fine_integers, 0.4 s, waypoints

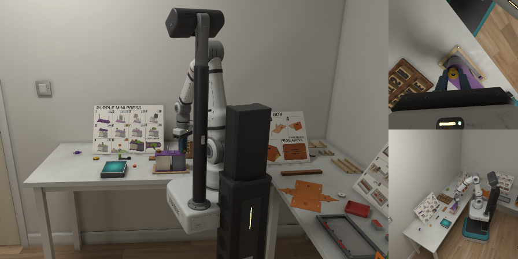R 394 47 116, 0 0 -100, -56 83 0, 24. Base. Camera -1053 566 711, 88 -36 -30, -37 -93 1
39428,4665,11588,9155,-30016,-19,2425,0,0,0

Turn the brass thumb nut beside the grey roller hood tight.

39428,4673,11574,-6150,-30780,8,0,-1,0,-2
